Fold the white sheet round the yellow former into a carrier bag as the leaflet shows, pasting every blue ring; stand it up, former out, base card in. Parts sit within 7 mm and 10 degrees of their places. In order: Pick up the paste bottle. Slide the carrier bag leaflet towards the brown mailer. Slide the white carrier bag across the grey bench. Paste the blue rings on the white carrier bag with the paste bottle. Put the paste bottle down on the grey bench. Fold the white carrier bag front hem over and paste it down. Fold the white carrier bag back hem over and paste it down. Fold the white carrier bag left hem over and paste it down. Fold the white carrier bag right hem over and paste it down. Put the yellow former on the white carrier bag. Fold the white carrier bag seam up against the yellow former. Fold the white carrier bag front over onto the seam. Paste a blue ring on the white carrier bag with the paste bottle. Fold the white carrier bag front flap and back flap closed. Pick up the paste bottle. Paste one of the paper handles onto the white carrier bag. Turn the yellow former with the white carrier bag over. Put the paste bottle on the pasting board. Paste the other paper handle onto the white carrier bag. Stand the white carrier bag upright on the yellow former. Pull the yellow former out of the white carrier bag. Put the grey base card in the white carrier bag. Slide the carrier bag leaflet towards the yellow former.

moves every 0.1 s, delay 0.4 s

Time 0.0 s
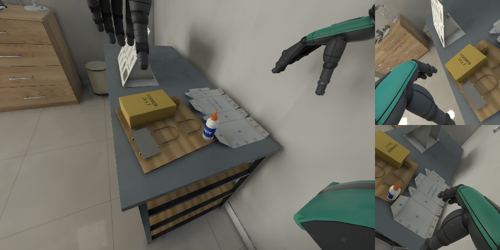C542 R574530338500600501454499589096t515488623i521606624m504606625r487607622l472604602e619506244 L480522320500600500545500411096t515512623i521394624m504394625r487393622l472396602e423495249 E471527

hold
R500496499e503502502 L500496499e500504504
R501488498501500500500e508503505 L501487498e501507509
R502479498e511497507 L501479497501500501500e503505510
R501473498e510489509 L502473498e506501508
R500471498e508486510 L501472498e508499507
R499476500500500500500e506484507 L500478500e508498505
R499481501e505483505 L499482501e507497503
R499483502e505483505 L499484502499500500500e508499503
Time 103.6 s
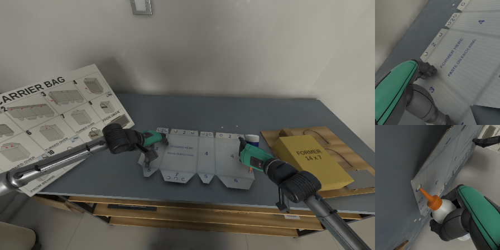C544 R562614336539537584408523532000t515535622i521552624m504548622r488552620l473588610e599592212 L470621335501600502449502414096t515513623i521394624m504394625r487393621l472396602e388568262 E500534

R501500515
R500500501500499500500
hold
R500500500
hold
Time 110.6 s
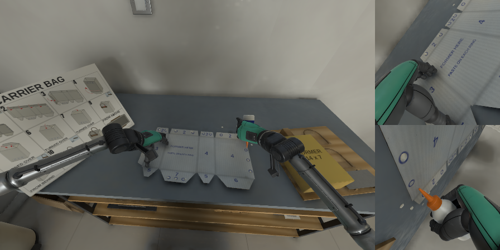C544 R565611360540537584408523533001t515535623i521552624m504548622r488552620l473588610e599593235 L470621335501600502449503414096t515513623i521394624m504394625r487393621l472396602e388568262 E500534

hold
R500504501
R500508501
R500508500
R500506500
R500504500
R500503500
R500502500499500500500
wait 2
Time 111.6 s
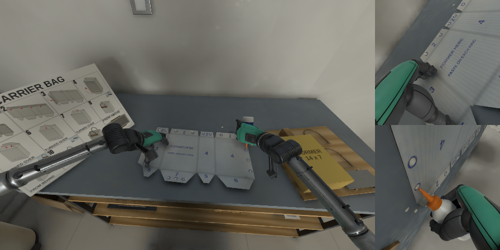C544 R565615360540537584408523533001t515535623i521552624m504548622r488552620l473588610e598594235 L470621335501600502449503414096t515513623i521394624m504394625r487393621l472396602e388568262 E500534

hold
Rt503511497i499493497r500499499
hold
hold
hold
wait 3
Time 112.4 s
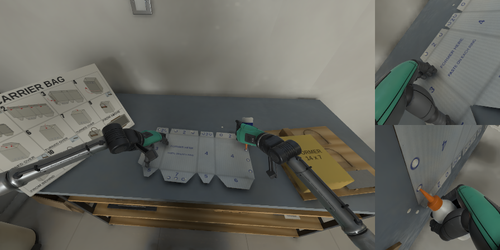C544 R565615360540538584408524532000t515535623i521551623m504548622r488553620l473588610e598594235 L470621335501600502449503414096t515513623i521394624m504394625r487393621l472396602e388568262 E500534

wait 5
R500489500
R499480503
R496482518501499500500
R493492534500498500500
R492500542500497500500e487498538
R492503539500497499500
R494502524
hold
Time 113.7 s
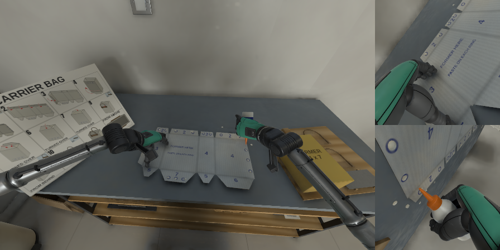C544 R563609369538537584408524531000t515535623i521551623m504548622r488553620l473588610e598592243 L470621335501600502449503414096t515513623i521394624m504393625r487393621l472396602e388568262 E500534

hold
hold
hold
hold
Rt501511497i500495499r499500500
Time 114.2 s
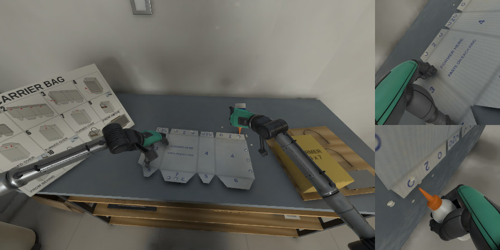C544 R561610378537537585408525529000t515535623i521551623m504548622r488553620l473588610e594592253 L470621335501600502449503414096t515513623i521394624m504394625r487393621l472396602e388568262 E500534

hold
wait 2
Ri499492497
hold
Lm499501500
hold
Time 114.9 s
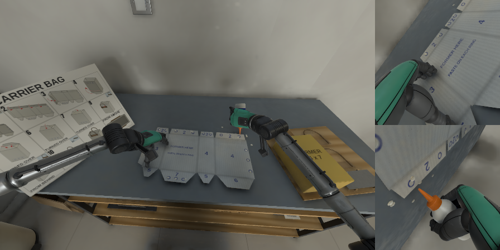C544 R561610378537537585408525529000t515535623i522552624m504548622r487553620l472588610e594592253 L470621335501600502449502414096t515513623i521394624m504393625r487393621l472396602e388568262 E500534

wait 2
Lm500501501
hold
R500503500
R500507500
R500508500
R500506501
R500504500
R500503500
hold
Lm501501500
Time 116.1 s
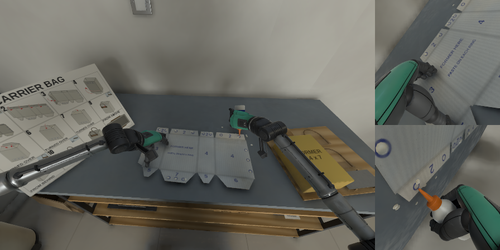C544 R562613378537537585408525529000t515535623i522552624m504548622r487553620l472588610e593592252 L470621335501600502449503414096t515513623i521394624m504394625r487393621l472396602e388568262 E500534

Lm501501500
Lm501501501
hold
hold
Lm500501501
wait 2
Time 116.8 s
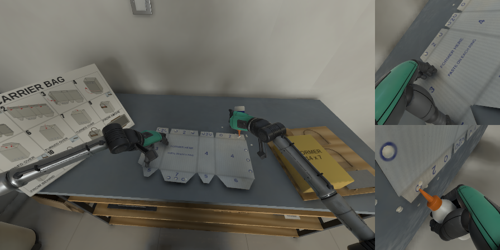C544 R562614378537537585408525529000t515535623i522552624m504548622r487553620l472588610e593592252 L470621335501600502449502414096t515513623i521394624m504393625r487393621l472396602e388568262 E500534

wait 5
Lm500501500
hold
hold
hold
R500493500
R496487500500499500500
R479488502500496500500t501511497i499492497r501500500
R459495504500493499500
R448499506501491498500
R450500505501491498500e479504515
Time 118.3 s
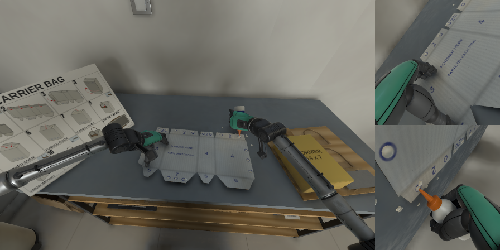C544 R561612378537537585408525529000t515535623i522552624m504548622r487553620l472588610e594592253 L470621335501600502449502414096t515513623i521394624m504394625r487393621l472396602e388568262 E500534

R468499502500494499500
hold
Lm500501501
hold
hold
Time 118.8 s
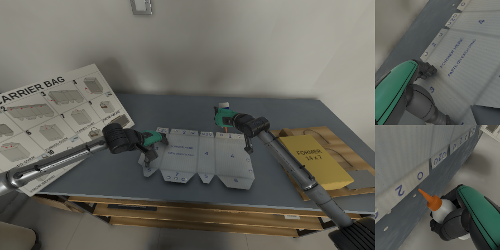C544 R539610380526536590405527517000t514535623i522551624m504548622r488554620l472588610e586593260 L470621335501600502449502414096t515513623i521394624m504393625r487393621l472396602e388568262 E500534

hold
hold
hold
Rt503511497
hold
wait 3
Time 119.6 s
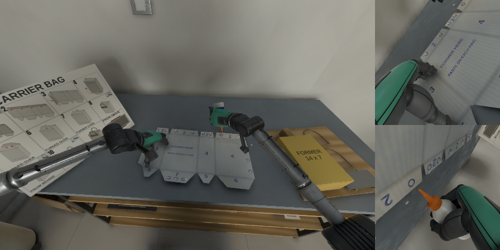C544 R539610380525536590405527516000t514535623i522551624m504548622r488554620l472588610e586593260 L470621335501600502449503414096t515513623i521394624m504394625r487393621l472396602e388568262 E500534

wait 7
R499505501 Lm499502500
R499509502
R499509501 Lm499502501
R500506500
R500504500
